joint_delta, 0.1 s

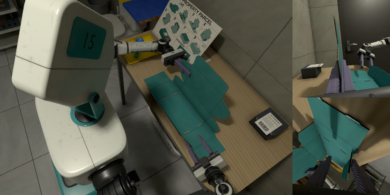R joints 20 73 -31 110 -52 48 76, 443 -192 52, 27 85 -45, -87 0 -50, 55. L joints 65 34 -67 52 -13 76 -96, 589 87 168, 1 -99 11, -100 0 4, 3. Torso joints 282. Base. Camera 73 -311 891, 30 44 -85, 87 -49 5

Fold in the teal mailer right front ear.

R575451471479443523566499 L501499499498499503500498 B500500500
